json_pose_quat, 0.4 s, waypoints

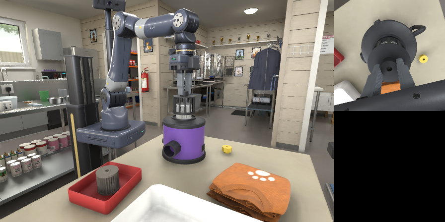R 510 -181 236, -1 0 -100, 37 93 0, 28. Base. Camera 690 -787 299, -37 91 -21, 93 37 -1
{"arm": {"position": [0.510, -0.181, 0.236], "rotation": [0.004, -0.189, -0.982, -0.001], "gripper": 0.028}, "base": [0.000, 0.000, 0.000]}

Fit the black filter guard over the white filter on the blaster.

{"arm": {"position": [0.510, -0.182, 0.231], "gripper": 0.000}}
